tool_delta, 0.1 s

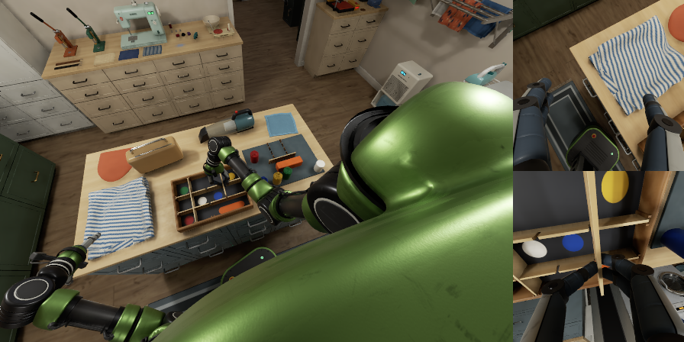R -170 823 394, 21 95 -22, 94 -13 32, 0, tips 0 -7 144, 12 8 146, -12 9 146. L -601 688 47, -48 86 15, 29 -1 96, 126, tips 0 75 145, 12 -74 147, -12 -74 147. Base. Head -34 60. Camera 933, 0 87 49, 100 0 0

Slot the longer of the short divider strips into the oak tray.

R502499507501500500500t500522487i500481490m500480489 L500500500 B500500500 E500500
